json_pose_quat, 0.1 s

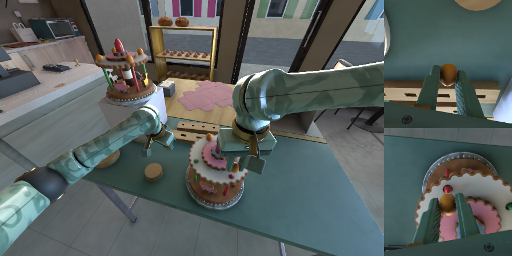R 378 -117 215, 1 0 -100, -4 100 0, 21. L 566 103 83, 29 -18 -94, 51 86 -1, 21. Base. Head 0 41. Camera 169 0 536, 75 0 -66, 0 -100 0
{"right": {"position": [0.378, -0.117, 0.215], "rotation": [0.004, -0.020, 1.000, -0.001], "gripper": 0.021}, "left": {"position": [0.566, 0.103, 0.083], "rotation": [0.168, 0.257, 0.950, -0.049], "gripper": 0.021}, "base": [0.000, 0.000, 0.000], "head": [-0.002, 0.719]}

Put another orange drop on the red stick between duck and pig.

{"right": {"position": [0.378, -0.117, 0.213], "rotation": [0.004, -0.020, 1.000, 0.000], "gripper": 0.019}, "left": {"position": [0.566, 0.104, 0.083], "gripper": 0.019}}
